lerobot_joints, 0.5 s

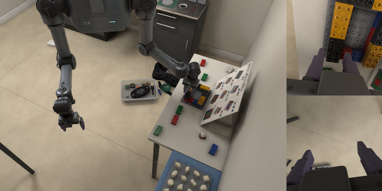R joints 7 0 -6 94 2 -101 4, 470 -206 119, 0 0 -100, 0 -100 0, 94. L joints -9 -2 40 103 45 -96 61, 238 511 72, 0 0 -100, 57 82 0, 40. Torso joints 659. Base. Camera 1119 142 1193, -62 5 -79, 9 100 -1
{"right_j1.pos": 6.6, "right_j2.pos": -0.3, "right_j3.pos": -5.9, "right_j4.pos": 94.4, "right_j5.pos": 1.8, "right_j6.pos": -101.1, "right_j7.pos": 4.2, "right_grip.pos": 100, "left_j1.pos": -9.1, "left_j2.pos": -2.4, "left_j3.pos": 39.7, "left_j4.pos": 102.8, "left_j5.pos": 45.3, "left_j6.pos": -95.8, "left_j7.pos": 60.6, "left_grip.pos": 43, "t1.pos": 659.3, "forward.pos": 0.0, "left.pos": 0.0, "turn_left.pos": 0.0}

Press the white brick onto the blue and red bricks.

{"right_j1.pos": 6.6, "right_j2.pos": -0.3, "right_j3.pos": -5.9, "right_j4.pos": 94.4, "right_j5.pos": 1.8, "right_j6.pos": -101.0, "right_j7.pos": 4.2, "right_grip.pos": 100, "left_j1.pos": -9.1, "left_j2.pos": -2.5, "left_j3.pos": 39.7, "left_j4.pos": 102.8, "left_j5.pos": 45.3, "left_j6.pos": -95.7, "left_j7.pos": 60.6, "left_grip.pos": 43, "t1.pos": 659.3, "forward.pos": -77.1, "left.pos": 50.5, "turn_left.pos": 0.0}
